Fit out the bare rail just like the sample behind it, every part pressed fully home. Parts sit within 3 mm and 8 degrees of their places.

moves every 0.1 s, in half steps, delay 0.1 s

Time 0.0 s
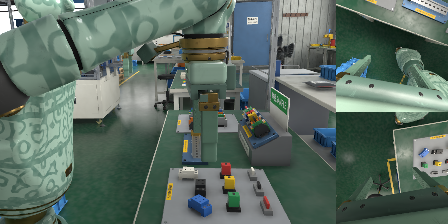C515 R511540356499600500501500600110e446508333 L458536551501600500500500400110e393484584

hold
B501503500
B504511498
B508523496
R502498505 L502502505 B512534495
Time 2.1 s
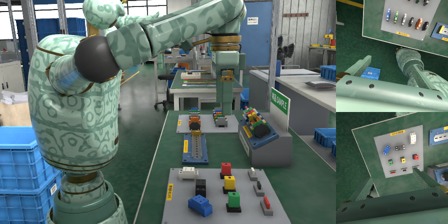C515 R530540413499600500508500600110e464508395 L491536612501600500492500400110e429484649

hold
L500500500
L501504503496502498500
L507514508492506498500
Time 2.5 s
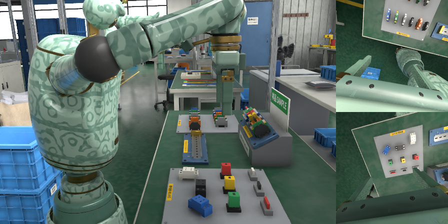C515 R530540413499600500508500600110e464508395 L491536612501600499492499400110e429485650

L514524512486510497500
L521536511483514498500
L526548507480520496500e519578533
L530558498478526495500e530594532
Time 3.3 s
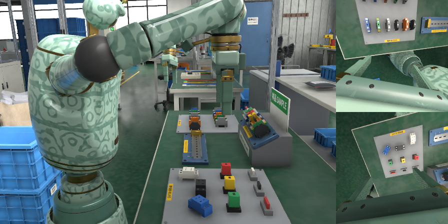C515 R530540414499600500508500600110e464508395 L505558608500596471455474415110e443519660

L558574411491564491500e613580477
L554562400499566488500e618558462
L550556395505570487500e621540449
L545546397510570485500e616520440
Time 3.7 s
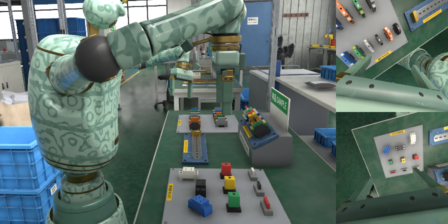C515 R530540414499600500508500600110e464507395 L517572588492595471419477446110e468533652

L540536406516568484500e609502434
L532526420518562483500e593486434
L527520433521556482500e577480437
L524514447522550485500e566474440
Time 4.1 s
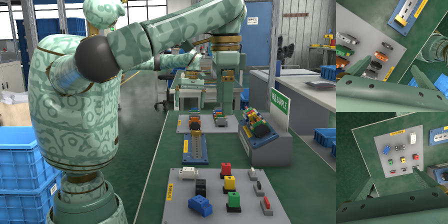C515 R530540413499600500508500600110e464508395 L524579570493599487401492486110e488531638

L521508461518540487500e550474450
L514504474515528490500e533478464
L508502486509516491500e519486478
L503500495505508496500
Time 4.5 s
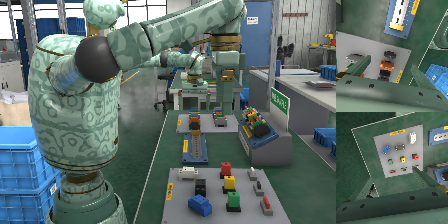C515 R530540413499600500508500600110e464508395 L527580564500600500400500508110e496527630

hold
L500498500
hold
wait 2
R505512498500486500460 L500504500
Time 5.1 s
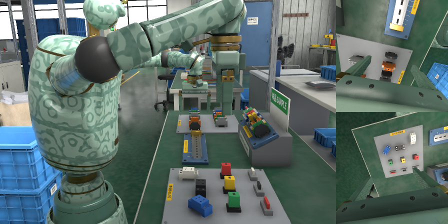C515 R530540413499600500508500600110e464508395 L527580564500600500400500509110e497527630

R514524496500474500460 L501512498498498499500
R521532495500466500460 L501534498
R523534494500462500460 L500552500500500500460
R522536494500460500469 L499548502500500500460
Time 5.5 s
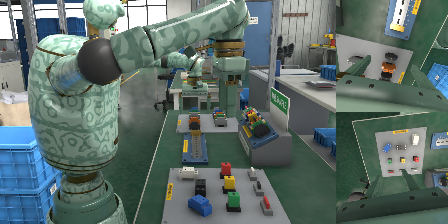C515 R533545413499600500489500599037e466510396 L528585564500600500400500508109e496531630

R522536494500460500500 L499530502500500500467
R522534494501462498500 L498512499
R521534495501462498500
R521534495498462499500
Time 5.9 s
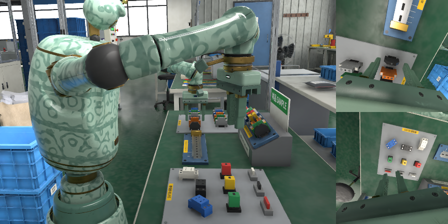C515 R538554411499600501459499591021e469512397 L528591564500600500400500508062e496533629

R522536494498462499500
R523536494500462500500
R522534494500462500500
R521534495501460498500
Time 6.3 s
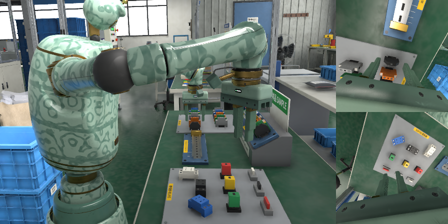C515 R543561410498600500435499576021e473515400 L528591564500600500400500508062e496533629

R521534495501460498500
R521534495500462500500
R521534495498462499500
R519532494501462498500
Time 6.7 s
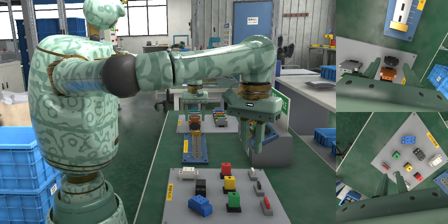C515 R547568409498600500418498558021e476518402 L528591564500600500400500508062e496533629

R516530495501462498500
R515530494500462500500
R515530497498462499500
R513530498498462499500
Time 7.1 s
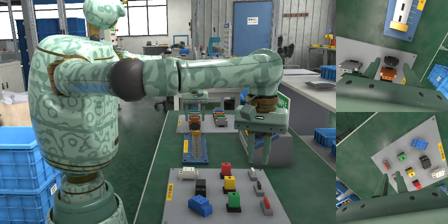C515 R550574408498600500406498533021e479520405 L528591564500600500400500508062e496533629

R512530495501464498500
R514540496501472498500
R516550495500484500500
R516558495
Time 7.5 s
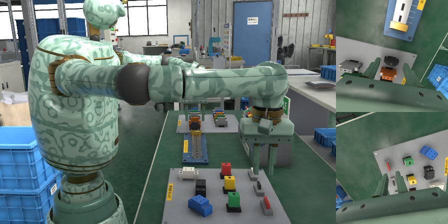C515 R554584407498600500400498510021e482524408 L528591564500600500400500508062e496533629

R513558498
R507544499
R503522499
R500506500
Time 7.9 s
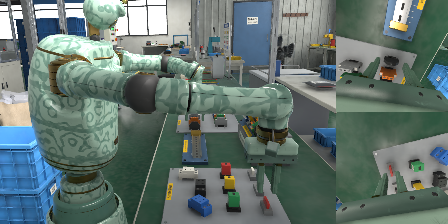C515 R556593407498600500400498509021e485529411 L528591564500600500400500508062e496533629

hold
hold
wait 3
R497498501
hold
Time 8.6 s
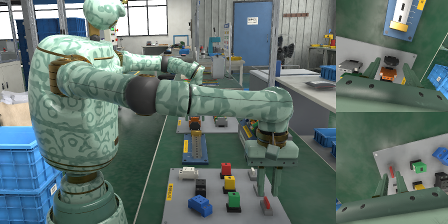C515 R556593407498600500400498509021e485529410 L528591564500600500400500508062e496533629

hold
hold
L499512502
L499526502
L499538502499500497500
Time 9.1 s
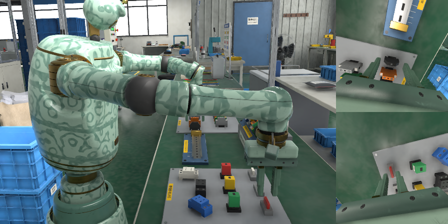C515 R556593407498600500400498509021e485529410 L528593564500600500400500508062e496535629

L498542499
L498534499
L498522499
L499510502
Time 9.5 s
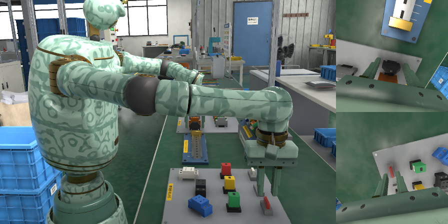C515 R556593407498600500400498509021e485529410 L528600564501600499400501508062e495539629

hold
hold
L500498500500500500475
hold
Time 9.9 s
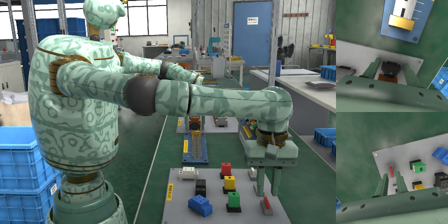C515 R556593407498600500400498509021e485529410 L528601564501600499400501508061e495539629

hold
hold
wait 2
L498478499
L498456495
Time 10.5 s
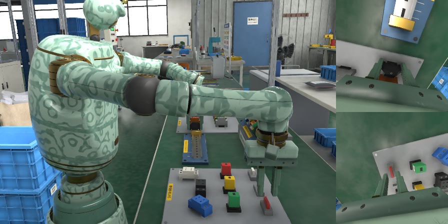C515 R556593407498600500400498509021e485529410 L528600564501600499400501508047e495538629

L498444467
L496448432
L496472407
L497494396
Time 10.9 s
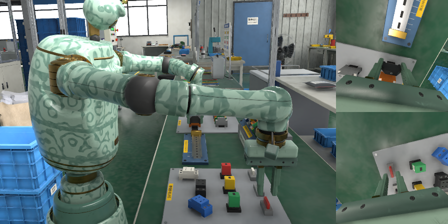C515 R556593407498600500400498509021e485529410 L527590555501600499400501508047e502533621

L496506407
L496508427
L497504455
L498502478
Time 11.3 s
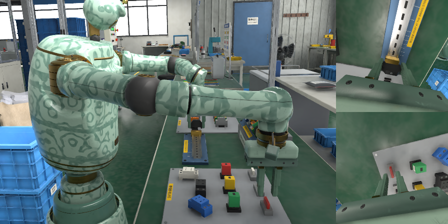C515 R556593407498600500400498509021e485529410 L527592537500600500400500508047e508533607

L498500492
hold
hold
hold
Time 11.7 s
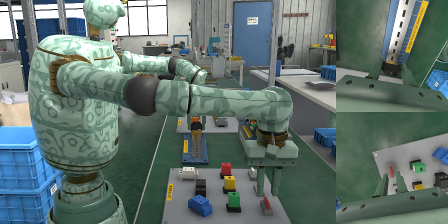C515 R556593407498600500400498509021e485529410 L526592535501600499400501508047e508534606

hold
hold
hold
L499498502
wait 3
L499512502
L499526502
L498530504
L498526504
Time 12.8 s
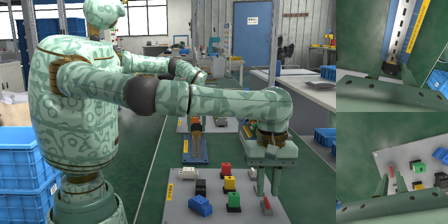C515 R556593407498600500400498509021e485529410 L526596536500600499400500508047e508536607

L499522502
L499520502
L499518502
L499518502
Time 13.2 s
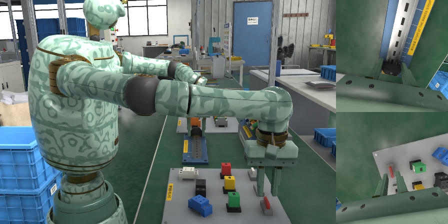C515 R555593407499600500400499509021e485529410 L526599536501600499400501508047e508538607

R502500501500498500500
hold
hold
hold
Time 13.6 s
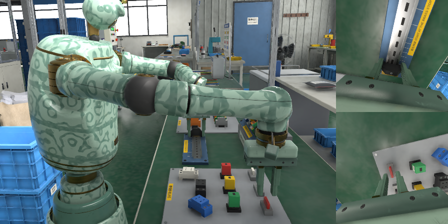C515 R555593407499600500400499508021e485529410 L526599536501600499400501508047e508538606

L499508502500500500523
L499500502
L500490500
hold
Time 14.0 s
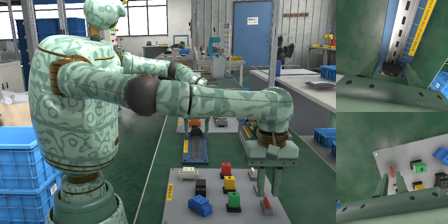C515 R556593407498600500400498508021e485529410 L527599536501600499400501508070e508538607

hold
hold
hold
R497498501
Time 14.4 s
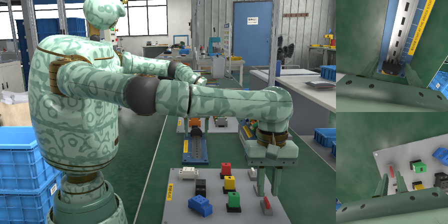C515 R556593407498600500400498509021e485529410 L526599536501600499400501508070e508538607

hold
hold
hold
L500478500
L503456504
